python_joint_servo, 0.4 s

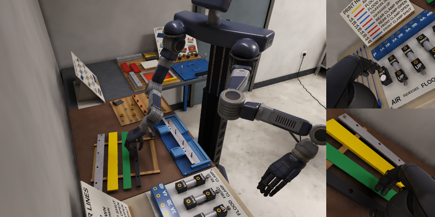R joints 11 29 -58 78 -12 -88 81, 519 -90 68, 0 0 -100, 81 -59 0, 30, tips 15 24 124, 23 70 125, 6 70 125, -10 40 66, -22 39 60. L joints 26 87 90 72 -54 -107 -115, 402 560 273, 0 0 -100, -92 38 0, 96, tips 15 12 123, 21 -106 124, 4 -106 125, -13 -107 122, -28 -104 102. Torso joints 734. Base. Camera 1061 641 1014, -58 -55 -60, -69 73 -1
right.servo_j([0.199, 0.509, -1.019, 1.364, -0.211, -1.538, 1.412])
right.gripper.move(0.030)
right.move_thumb(0.015, 0.024, 0.124)
right.move_index(0.023, 0.070, 0.125)
right.move_middle(0.006, 0.070, 0.125)
right.move_ring(-0.010, 0.040, 0.066)
right.move_little(-0.022, 0.039, 0.060)
left.servo_j([0.447, 1.513, 1.573, 1.254, -0.943, -1.861, -2.015])
left.gripper.move(0.096)
left.move_thumb(0.015, 0.012, 0.123)
left.move_index(0.021, -0.106, 0.124)
left.move_middle(0.004, -0.106, 0.125)
left.move_ring(-0.013, -0.107, 0.122)
left.move_little(-0.028, -0.104, 0.102)
torso.move(0.734)
base.move(0.000, 0.000, 0.000)

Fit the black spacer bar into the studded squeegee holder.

right.servo_j([0.189, 0.511, -1.014, 1.335, -0.211, -1.524, 1.428])
right.gripper.move(0.031)
right.move_little(-0.021, 0.039, 0.059)
